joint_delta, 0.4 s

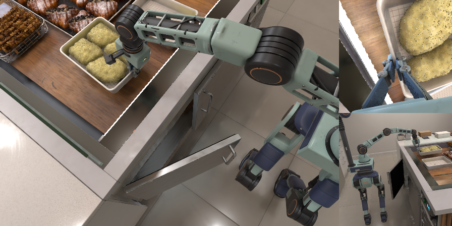R joints 73 60 -14 44 11 63 102, 168 -730 883, -1 -24 -97, -7 -97 24, 5. Torso joints 276. Camera 458 -299 1577, -30 -29 -91, -58 81 -7

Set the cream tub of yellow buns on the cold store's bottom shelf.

R498471500542499476487495
